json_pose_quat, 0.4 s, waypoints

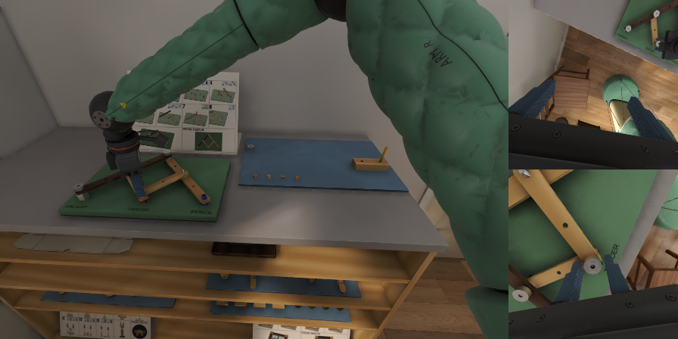R 672 242 67, 0 0 -100, -94 -33 0, 34. L 548 543 485, 0 0 -100, 0 -100 0, 110. Base. Head -6 34. Camera 148 -2 465, 82 -10 -57, -11 -99 1
{"right": {"position": [0.672, 0.242, 0.067], "rotation": [0.000, 0.815, -0.579, 0.001], "gripper": 0.034}, "left": {"position": [0.548, 0.543, 0.485], "rotation": [0.001, 1.000, 0.000, -0.001], "gripper": 0.110}, "base": [0.000, 0.000, 0.000], "head": [-0.112, 0.594]}

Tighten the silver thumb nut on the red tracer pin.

{"right": {"position": [0.672, 0.242, 0.066], "rotation": [0.001, 0.983, -0.182, -0.001]}, "left": {"position": [0.549, 0.542, 0.485], "rotation": [0.000, 1.000, 0.000, 0.000]}, "head": [-0.103, 0.596]}
